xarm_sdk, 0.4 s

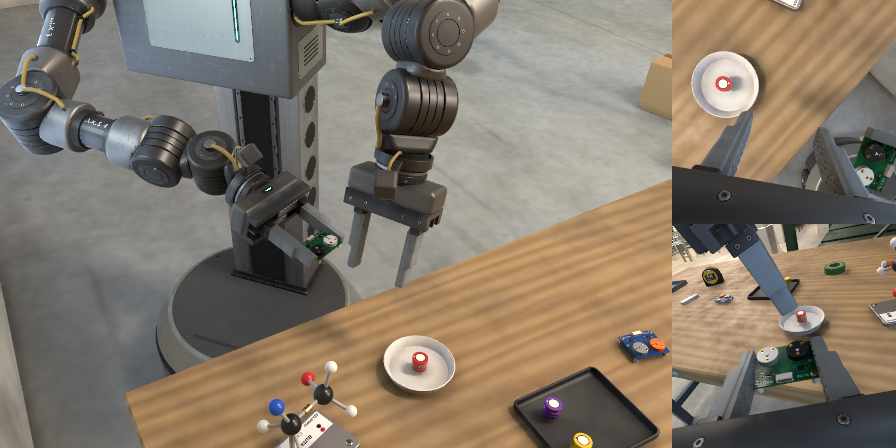R 466 365 94, 30 92 -26, 95 -31 0, 49. L 501 455 115, 30 -7 -95, -21 -98 1, 57. Camera 1085 610 640, -75 -27 -61, -35 94 1
right.set_servo_cartesian([466.3, 364.5, 94.2, 179.1, -75.1, 73.0])
right.set_gripper_position(380)
left.set_servo_cartesian([501.0, 454.7, 114.8, 179.7, -18.2, -11.7])
left.set_gripper_position(444)

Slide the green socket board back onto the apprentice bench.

right.set_servo_cartesian([466.0, 364.0, 94.7, 178.8, -75.0, 73.3])
right.set_gripper_position(305)
left.set_servo_cartesian([468.8, 378.9, 123.3, 179.5, -18.8, -18.1])
